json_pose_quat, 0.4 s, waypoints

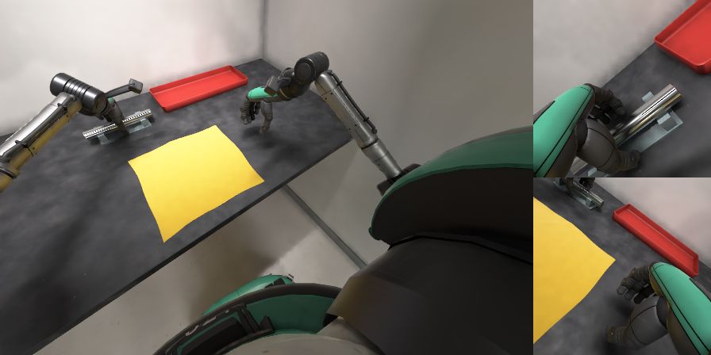R 517 -234 931, -2 19 -98, 93 36 5, 45, tips 15 17 124, 21 77 125, 4 77 126, -12 78 122, -28 80 109. L 742 118 887, 16 2 -99, -98 -12 -16, 54, tips 15 -12 125, 21 -81 125, 4 -81 125, -12 -82 122, -28 -84 109. Base. Camera 116 -37 1298, 49 -31 -82, -47 -88 5
{"right": {"position": [0.517, -0.234, 0.931], "rotation": [0.061, -0.561, -0.823, -0.072], "gripper": 0.045, "thumb": [0.015, 0.017, 0.124], "index": [0.021, 0.077, 0.125], "middle": [0.004, 0.077, 0.126], "ring": [-0.012, 0.078, 0.122], "little": [-0.028, 0.080, 0.109]}, "left": {"position": [0.742, 0.118, 0.887], "rotation": [0.061, -0.745, 0.662, -0.052], "gripper": 0.054, "thumb": [0.015, -0.012, 0.125], "index": [0.021, -0.081, 0.125], "middle": [0.004, -0.081, 0.125], "ring": [-0.012, -0.082, 0.122], "little": [-0.028, -0.084, 0.109]}, "base": [0.000, 0.000, 0.000]}

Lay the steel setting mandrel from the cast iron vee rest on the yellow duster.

{"right": {"position": [0.518, -0.233, 0.930], "index": [0.021, 0.078, 0.125], "little": [-0.028, 0.080, 0.110]}, "left": {"position": [0.741, 0.119, 0.887], "rotation": [0.065, -0.744, 0.663, -0.053], "gripper": 0.047, "thumb": [0.015, -0.018, 0.125], "index": [0.021, -0.075, 0.125], "middle": [0.004, -0.076, 0.125], "ring": [-0.012, -0.076, 0.122], "little": [-0.027, -0.079, 0.109]}}
